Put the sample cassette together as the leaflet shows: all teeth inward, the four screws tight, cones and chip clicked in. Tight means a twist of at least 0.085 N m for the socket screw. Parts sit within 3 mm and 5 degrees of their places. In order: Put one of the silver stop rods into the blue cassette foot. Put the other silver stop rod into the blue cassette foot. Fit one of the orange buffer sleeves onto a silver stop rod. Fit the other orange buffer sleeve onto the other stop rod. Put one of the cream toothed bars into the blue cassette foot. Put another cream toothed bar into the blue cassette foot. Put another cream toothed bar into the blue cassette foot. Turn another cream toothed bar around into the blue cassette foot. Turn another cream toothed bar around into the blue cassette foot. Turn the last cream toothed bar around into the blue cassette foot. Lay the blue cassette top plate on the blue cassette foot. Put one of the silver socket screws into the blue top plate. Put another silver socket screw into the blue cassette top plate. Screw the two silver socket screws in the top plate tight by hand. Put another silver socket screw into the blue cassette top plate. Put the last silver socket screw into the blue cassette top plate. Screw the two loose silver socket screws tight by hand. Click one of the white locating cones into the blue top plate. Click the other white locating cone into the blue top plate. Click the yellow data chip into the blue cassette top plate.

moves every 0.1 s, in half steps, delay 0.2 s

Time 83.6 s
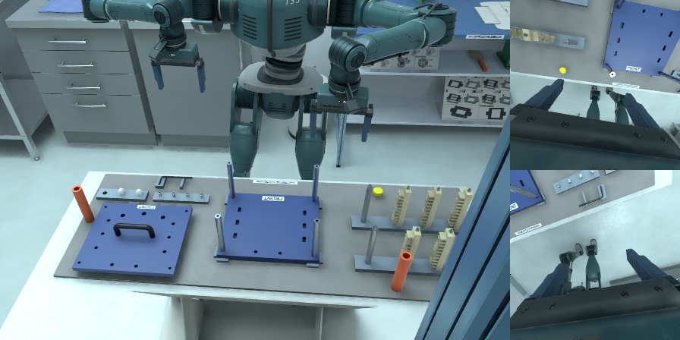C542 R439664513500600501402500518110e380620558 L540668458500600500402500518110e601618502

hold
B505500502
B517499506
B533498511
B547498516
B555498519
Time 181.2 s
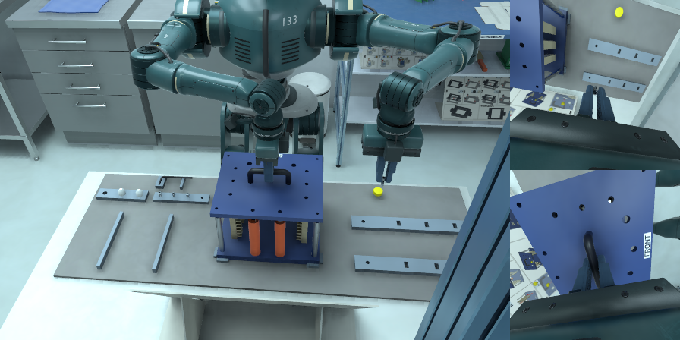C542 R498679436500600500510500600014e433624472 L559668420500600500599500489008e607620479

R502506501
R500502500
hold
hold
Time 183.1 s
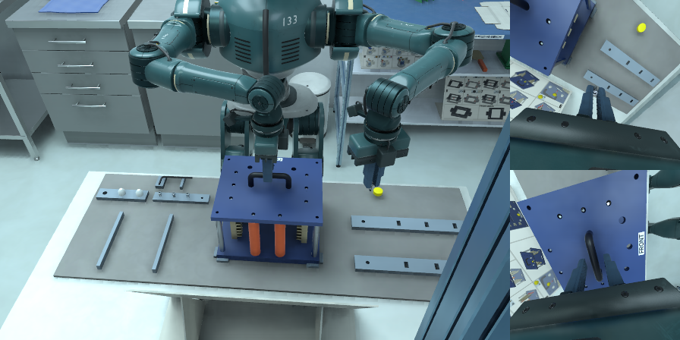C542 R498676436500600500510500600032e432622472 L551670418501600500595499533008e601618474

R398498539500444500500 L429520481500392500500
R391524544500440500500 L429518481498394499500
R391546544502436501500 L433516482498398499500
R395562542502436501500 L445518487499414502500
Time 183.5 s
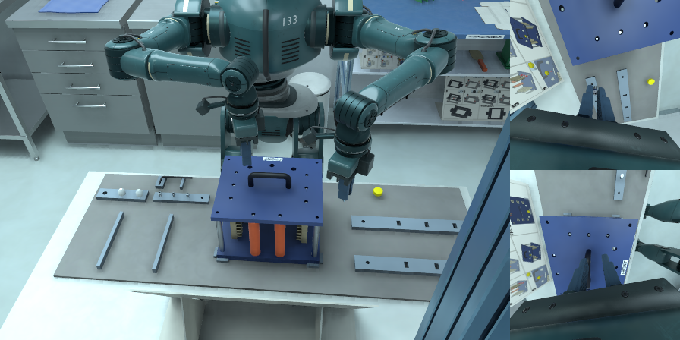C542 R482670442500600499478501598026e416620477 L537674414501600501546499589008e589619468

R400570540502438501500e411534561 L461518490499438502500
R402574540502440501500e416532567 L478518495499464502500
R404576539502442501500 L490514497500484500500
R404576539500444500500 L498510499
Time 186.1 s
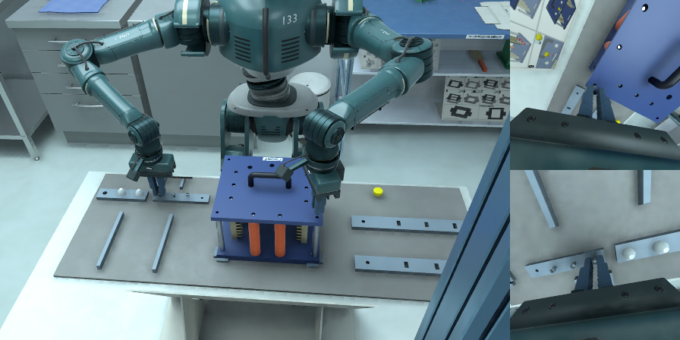C542 R421720467500600500400500510009e372641519 L524680411501600500480500598008e577620463

hold
L500502500
L500506500
L500512500
L501516498
L501512498
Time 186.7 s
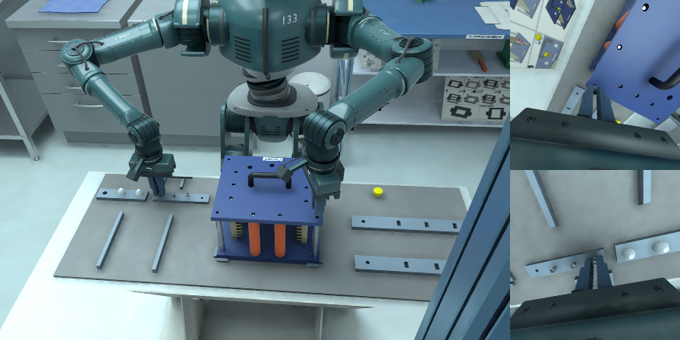C542 R421720467500600500400500509008e372641519 L524681411501600500480500598008e577620463

hold
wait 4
R498502499
hold
hold
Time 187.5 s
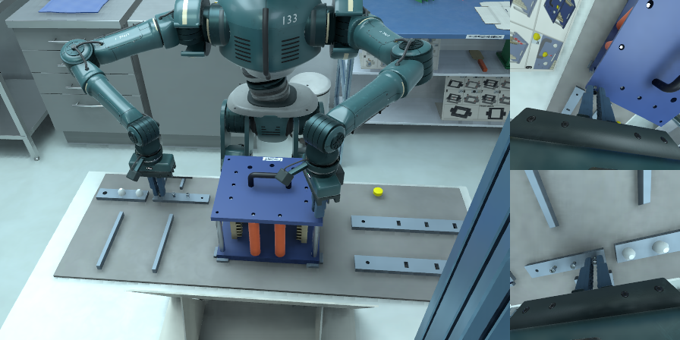C542 R421720467500600500400500509008e372641519 L524683411501600500480500598008e577621463

L498512499
L498522499
L500518500
hold
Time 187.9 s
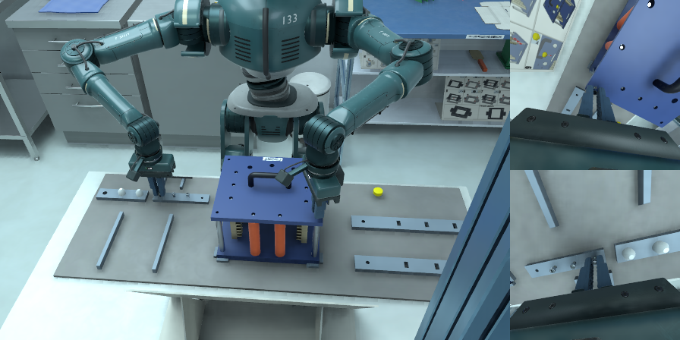C542 R421720467501600500400501509008e372641519 L524684411501600500480500598008e577622463

hold
R501490498 L500504500500550500500
R501476498 L500504500500600500500
R508458499 L500504500500624500500
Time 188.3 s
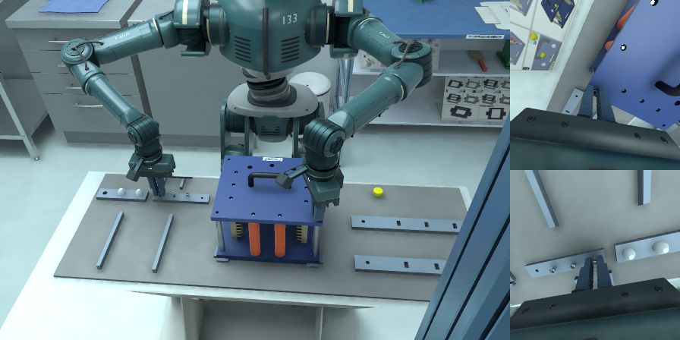C542 R421720467500600500400500509008e372641519 L524685411501600500482500598008e577623463

R518444497502496501500 L500504500500624500500
R542432497503480500500e508478475 L500504500500626500500
R565426492500462500500e517470456 L500504500500626500500
R580422492500452500500e527472444 L498504499500626500500e502504501
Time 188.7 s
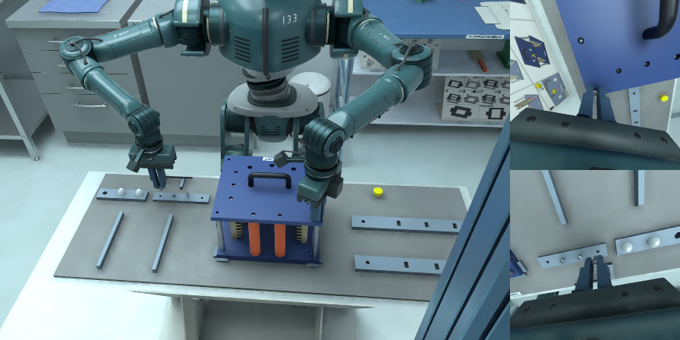C542 R424711466500600500400500507008e372639519 L524685411501600500563500577008e578624463

R589418492500450500500e536474433 L498504499500626500500
R594418491501450498500e544468430 L498504499500626500500e500496500
R594422491500450500500 L500504500500626500500
R593426490500450500500 L499504502500626500500
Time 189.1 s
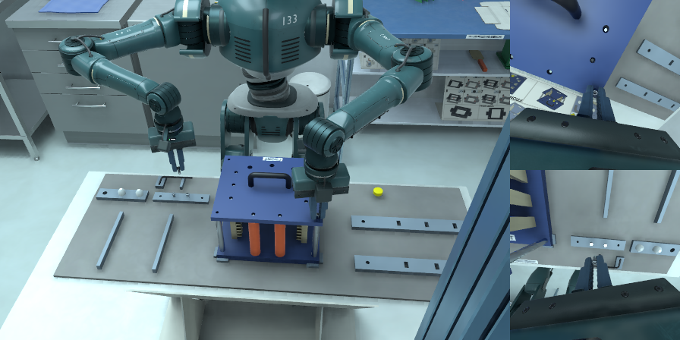C542 R441694465500600500404500473008e377633508 L524685411500600500600499498008e578625463

R592436492500450500500 L499504502500626500500
R589458492501454498500 L499504502500626500500
R580478492501460498500 L499504502500626500500
R562498492500470500500 L499504502501626498500
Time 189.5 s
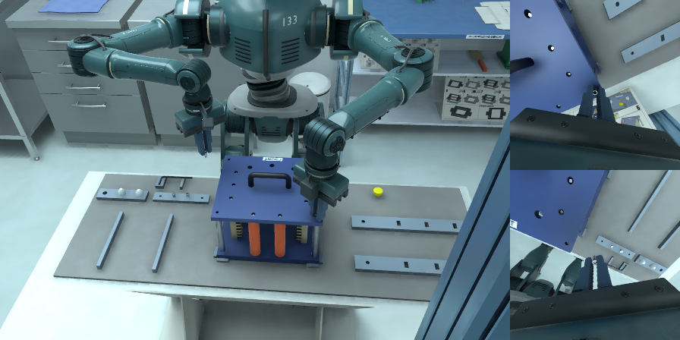C542 R460679463500600500420500441008e389626493 L524685411500600499561499421008e578626463

R544508495500480500500 L499504502501626498500
R521512497500490500500 L499504502502626501500
R506510500 L499504502502626501500
R500506500 L500504503502626501500
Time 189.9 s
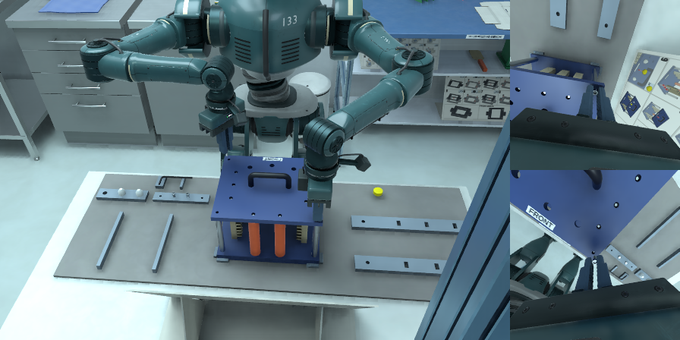C542 R472679462500600501433501426008e400625485 L524685411500600499476499403008e578627463

L500504503501626498500
L500504503501626498500
L502504501501626498500
L502504501500626500500e497496497
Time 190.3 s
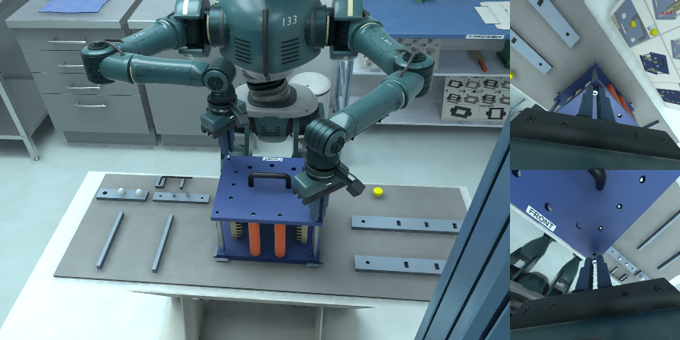C542 R473680462500600501433501426008e401626484 L524686411500600500409500459008e579628463

L502504501500618500500
L502504501501576498500
L502504501501530498500
hold
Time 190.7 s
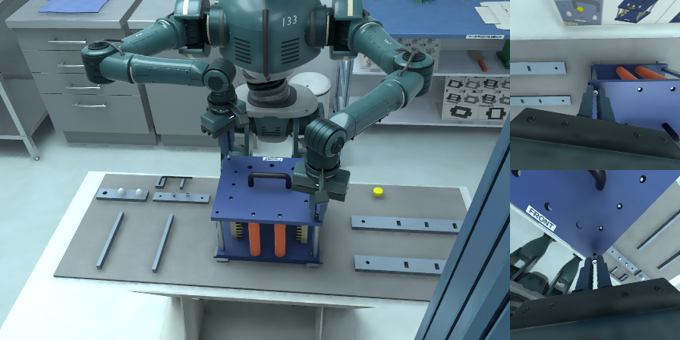C542 R473680462500600501433501426008e401626484 L524686411499600500409500541008e579628463

hold
R501504498
R501506498500500497500
R501512498
R500516500
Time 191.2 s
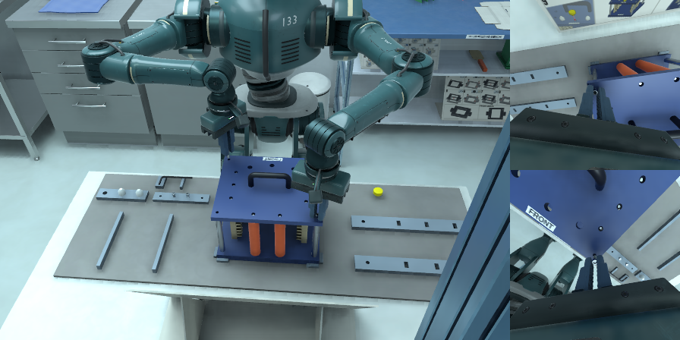C542 R473680462500600501433501426008e401626484 L524686411500600500411500546008e578628463

hold
R500504500
hold
hold
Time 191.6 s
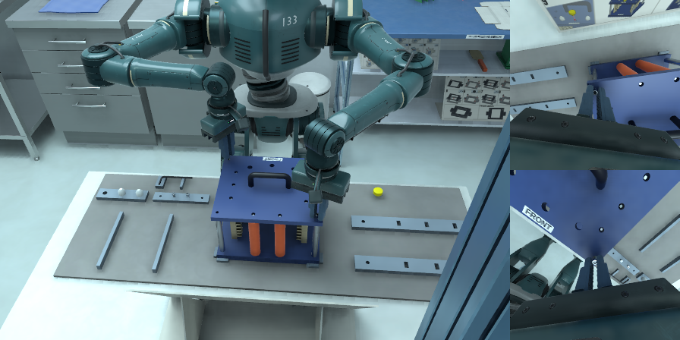C542 R473683462501600501433501426008e401628484 L524686411500600500411500546008e578628463

R500512500
R500522500
R500518500
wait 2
L502504501503500500510
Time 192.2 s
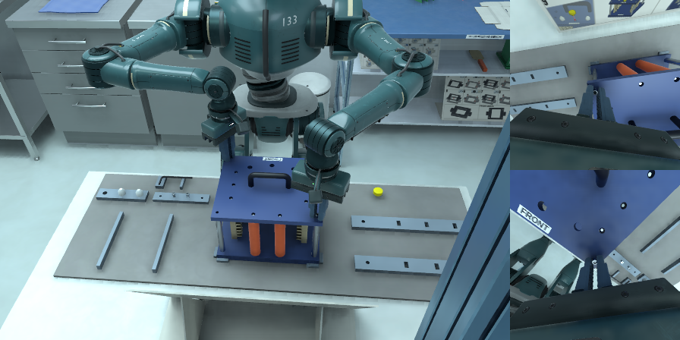C542 R473685462501600501433501426008e401629484 L524686411500600500411500546008e578628463

L502504501503500500509
L500502500500500500500
hold
R500504497500526500500e500494500 L501498498500474500500
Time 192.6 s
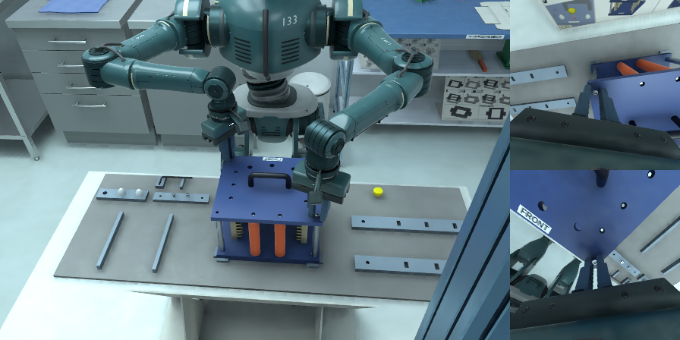C542 R473685462501600501433501426008e400629484 L524686411500600501411500546017e578629463

R500504497500574500500 L501498498500426500500
R500504497500610500500 L500500500500390500500
R500504497500624500500 L498502499500376500500
R500504497500626500500e503490500 L498500499500376500500
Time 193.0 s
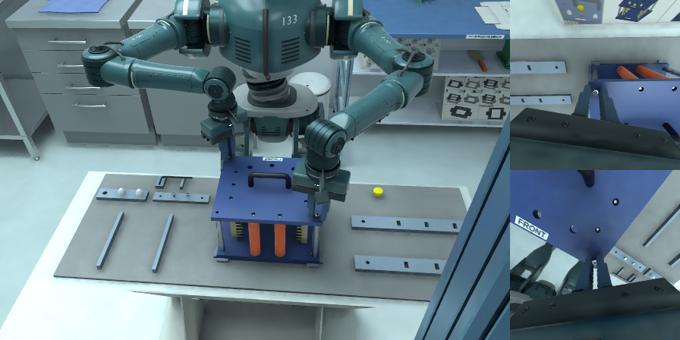C542 R473685462501600501418501443008e401628484 L524686411500600500403500524017e579628463

R500504497500626500500 L498500499500376500500
R500504497500626500500 L500500500500376500500
R500504497500626500500 L498500499500374500500
R500504497500626500500 L498502499500374500500
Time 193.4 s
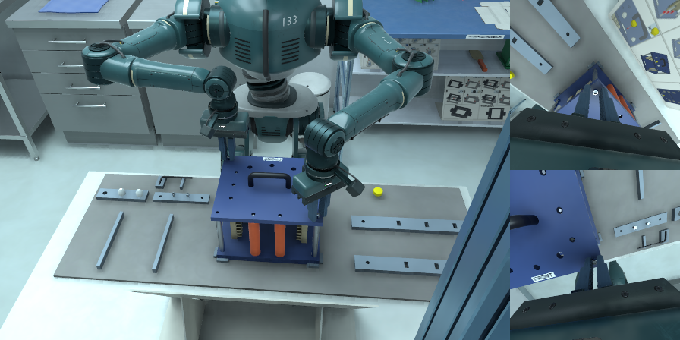C542 R473685462501600500404501528008e401627484 L524686411500600500420500440017e579628463

R500504497500626500500 L498502499500376500500
R500504497500626500500e500492500 L500500500500376500500
R500504497500626500500 L500500500500376500500
R500504497500626500500 L498500499500376500500
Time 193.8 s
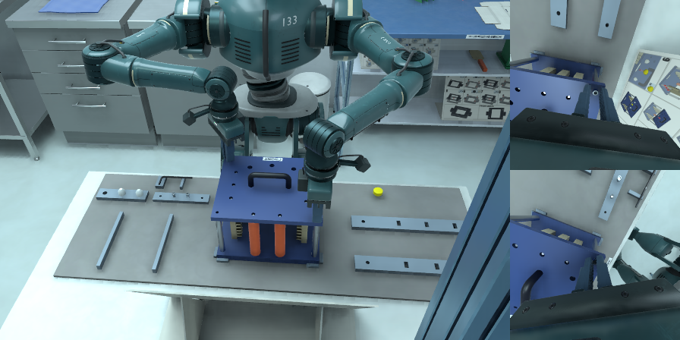C542 R473685462500600500461500592008e401627484 L524686411500600500498500400017e578628463

R500504497500626500500 L500500497500374500500
R500504497500626500500e500492500 L500500497500374500500e500490503
R500504497500626500500 L501502498500376500500
R498504499500628500500 L500502500500376500500
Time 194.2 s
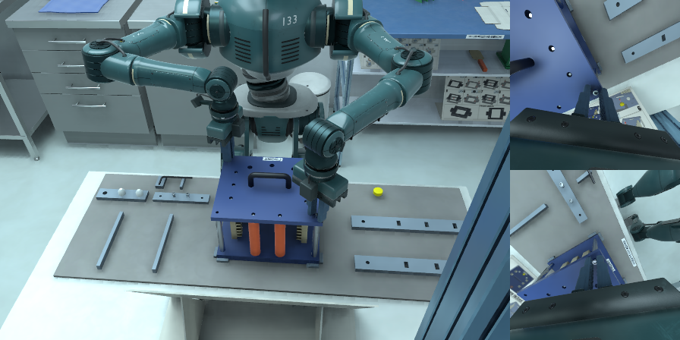C542 R473685462500600501548500588008e402625484 L524686411500600500577500436017e578627463

R498504499500626500500 L500500500500376500500
R498504499500626500500e502490501 L501500498500376500500
R498504499500626500500 L501500498500376500500
R498504499500626500500 L498500499500374500500
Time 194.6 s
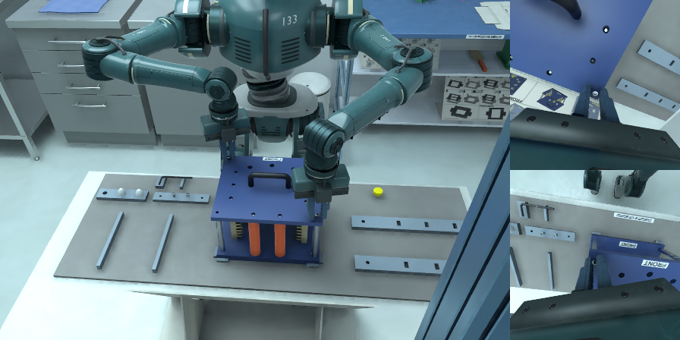C542 R473685462500600501599500517008e401624484 L524686411500600500598500520017e578625463

R498504499500626500500 L498500499500374500500
R498504499500626500500 L500500500501376498500e493486499
R500504500500626500500 L500500500501376498500
R500504500500600500500e506488500 L498500499500402500500
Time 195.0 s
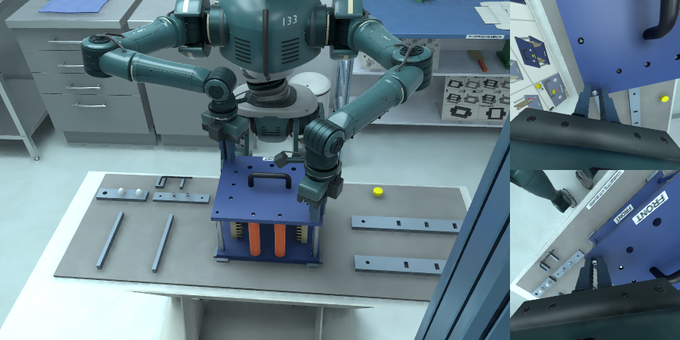C542 R473685462500600501574500433008e401622484 L524686411500600500545500589017e578625463

R500504500502552501500 L500502500500450500500
L503500500500486500500
R498504499500502500500
hold
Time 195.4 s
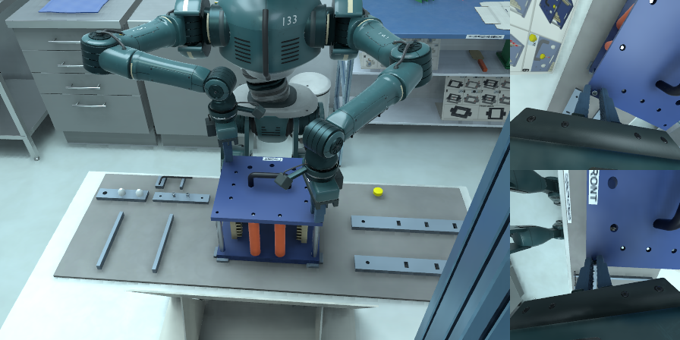C542 R473685462500600501517501401008e402620484 L524686411500600500480500598017e577623463

L498502499
hold
R501504498500500500510 L498502499500500500482
R501504498500500500509 L500500500
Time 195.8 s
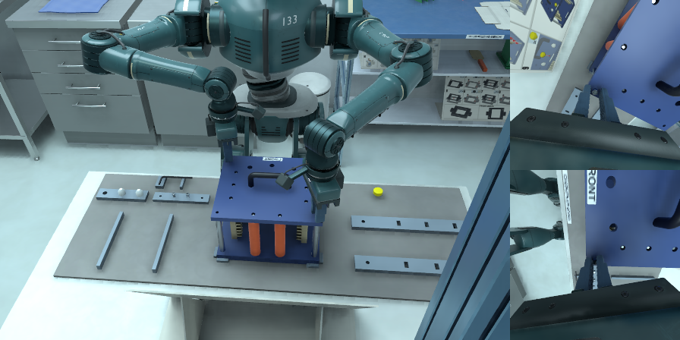C542 R473685462500600501516501401008e402620484 L524686411500600500480500598017e577623463

hold
hold
hold
hold
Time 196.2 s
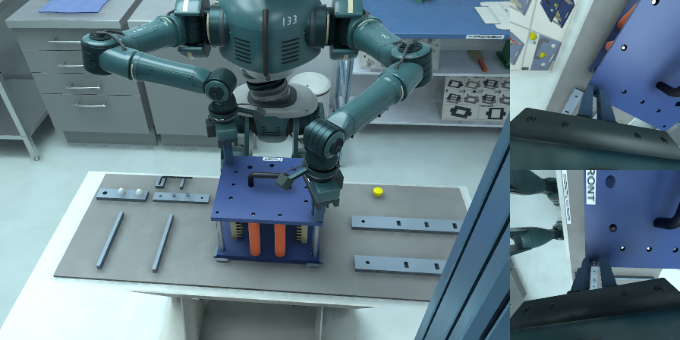C542 R473686462500600501516501401017e402620484 L524686411500600500479500598009e577623463

R500500500500474500500 L500500500500528500500
R500500500500426500500 L500500500500574500500
R498500499500390500500 L500500500500610500500
R498500499500378500500 L500500500500622500500
R500500500500376500500 L500500500500624500500
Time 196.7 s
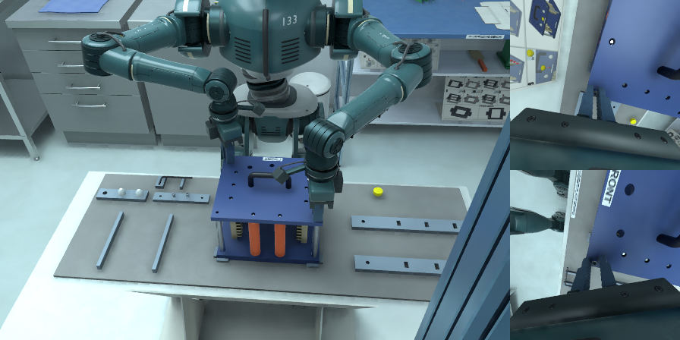C542 R473686462500600501548501412017e402621484 L524686411501600500514500599008e577623463

R500500500500376500500e501506498 L500500500500624500500
R500500500500374500500 L500500500500626500500
R500500500500374500500 L498500499500626500500
R500500500500376500500e501506498 L498500499500624500500
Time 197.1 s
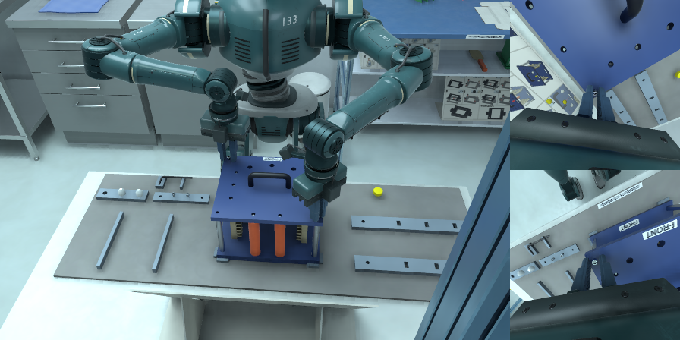C542 R473686461500600501598500483017e402623484 L524686411501600500586499551008e578625463

R500500500498376499500 L498500499500624500500
R500500500500376500500 L500500500500624500500
R500500500500376500500e500502500 L500500500500624500500
R500500500500376500500 L499500502500624500500
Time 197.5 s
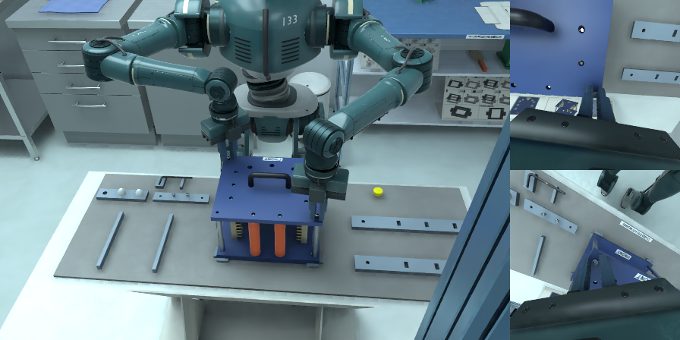C542 R473686462500600500575500567017e402624484 L524686411501600500594499465008e578626463

R500500500500374500500 L499500502500626500500
R500502500500376500500 L499500502502626501500
R500500500500376500500 L499500502502626501500e500496500
R500500500500376500500 L499500502500624500500
